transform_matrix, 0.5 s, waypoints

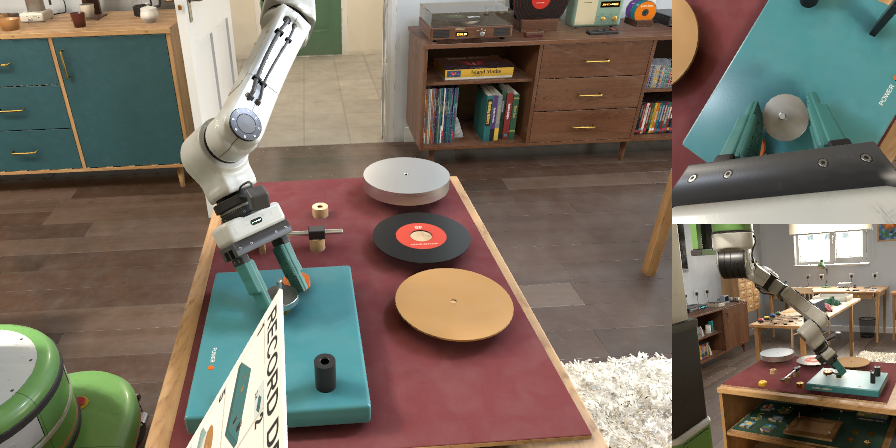R 659 -267 78, 39 -45 -80, -76 -65 0, 51. Base. Camera 717 -918 562, 3 87 -50, 100 -5 -3
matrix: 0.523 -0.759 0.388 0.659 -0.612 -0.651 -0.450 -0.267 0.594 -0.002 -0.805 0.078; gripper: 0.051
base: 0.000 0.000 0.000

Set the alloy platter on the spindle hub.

matrix: 0.523 -0.759 0.387 0.659 -0.613 -0.651 -0.448 -0.266 0.592 -0.003 -0.806 0.083; gripper: 0.063
